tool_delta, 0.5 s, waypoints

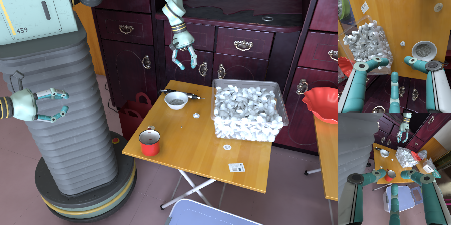R -357 505 681, 72 34 60, 65 -5 -75, 37, tips 0 -32 145, 21 12 145, -21 12 145. L 71 589 1034, 27 94 -22, -96 27 -6, 39, tips 0 33 146, 21 -12 145, -21 -12 145. Camera 1410, -2 64 77, 100 3 0

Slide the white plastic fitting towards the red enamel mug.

R500500501500500500509t500500501i506504502m494504502 L500500501500500500507t500498501i506496501m494496501
